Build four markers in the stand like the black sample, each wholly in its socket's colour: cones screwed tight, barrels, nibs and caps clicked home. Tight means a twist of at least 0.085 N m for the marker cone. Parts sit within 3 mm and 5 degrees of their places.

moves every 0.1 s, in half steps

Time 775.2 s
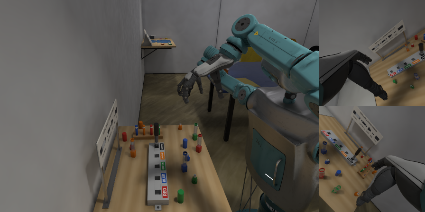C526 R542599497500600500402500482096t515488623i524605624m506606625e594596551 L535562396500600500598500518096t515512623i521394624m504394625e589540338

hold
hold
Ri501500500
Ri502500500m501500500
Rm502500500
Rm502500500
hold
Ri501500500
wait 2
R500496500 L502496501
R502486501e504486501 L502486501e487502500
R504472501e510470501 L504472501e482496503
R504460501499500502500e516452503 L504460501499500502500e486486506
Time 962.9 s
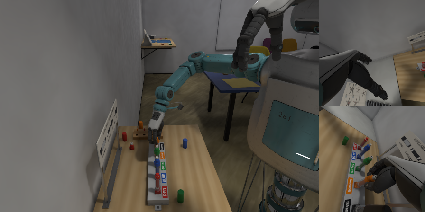C526 R496637442500600501445501416017t514529624i523560625m506561625e552562513 L547522344500600500585500552096t515512623i521394624m504394625e611517317

R501500498498564499500
R500500500500566500500
R500500500500568500500
R498500499500576500500
R498500499499588502500
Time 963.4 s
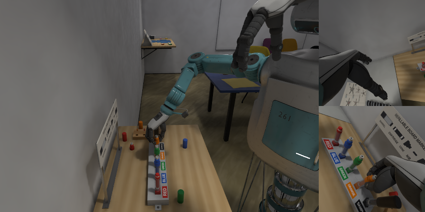C526 R497637442500600500406501465017t514529624i523560625m506561625e552563513 L547521344500600500585500552096t515512623i521394624m504394625e611517317

R498500499499596502500e466530462
R498500499500600500500
R497500501500602500500
R500500500500602500500
R502500501500600500500
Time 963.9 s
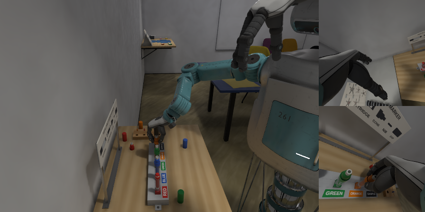C526 R496637442499600499415500553017t514529624i523560625m506561625e542574500 L547521344500600500585500552096t515512623i521394624m504394625e611517317

R502500501501600498500e464538422
R503500499503586499500
R503500499503548499500
R503500499501516498500
Rt501509498i500497499m500494497
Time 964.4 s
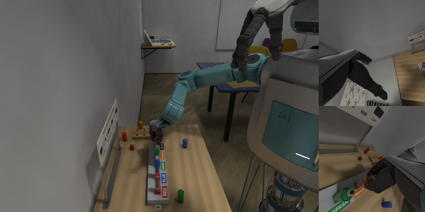C526 R497637442500600500449500586017t514529624i523560625m506561625e537580487 L547522344500600500585500552096t515512623i521394624m504394625e611517317

Rt501508498
R500500500500498500500t500505499i500498500m500496499
R500500500500496500500t500501500i499499500m500499500
R500500500500492500500t500499500i499501500m500501500
R497500501500484500500t500499500i500502500m500501500
R497500503500464500500t500498500i500502500m500502500
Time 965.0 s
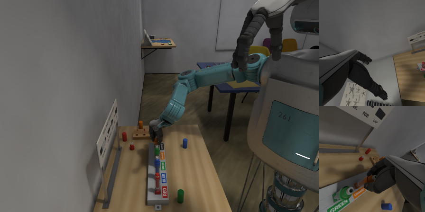C526 R497637442500600500446500584020t514527624i523562625m506562625e537579488 L547521344500600500585500552096t515512623i521394624m504394625e611517317

R497500503500434500500t500498500i500503500m500503500
R499500502500410500500t500495500i500507500m500509500
R500500500500400500500t500494500i500507500m500507500
R500500500498398499500
R500498500498398499500t501500500
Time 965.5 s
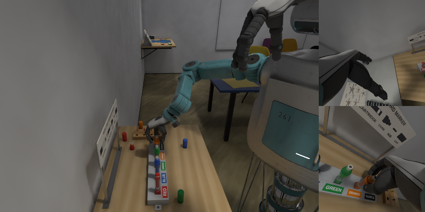C526 R496637443500600500402500521035t515521624i524570625m507571625e545571504 L547521344500600500585500552096t515512623i521394624m504394625e611517317

R500498500500398500500i500501500
R501500498500402500500
R500500500498408499500
R500500500498422499500t500501500
R498498499498434499500
